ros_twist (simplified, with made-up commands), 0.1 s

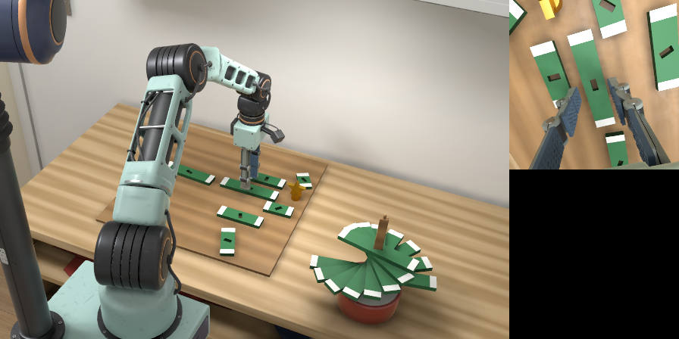R 639 49 58, 1 0 -100, -100 -2 -1, 43. Base. Camera -583 -447 1105, 73 29 -61, 39 -92 4

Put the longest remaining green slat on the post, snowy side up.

twist: {linear: {x: 0.000, y: 0.001, z: -0.055}, angular: {x: 0.00, y: 0.00, z: 0.00}}
gripper: {position: 0.043}
cmd_vel: {linear: {x: 0.000, y: 0.000}, angular: {z: 0.00}}
